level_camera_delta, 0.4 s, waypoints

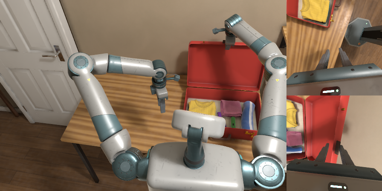R 406 881 1223, 12 84 53, 18 -54 82, 46. L -13 968 840, 0 100 0, 20 0 -98, 40. Base. Camera 2050, -8 72 69, 99 11 0

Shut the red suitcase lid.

R489481449479500505495 L500500501 B500500500
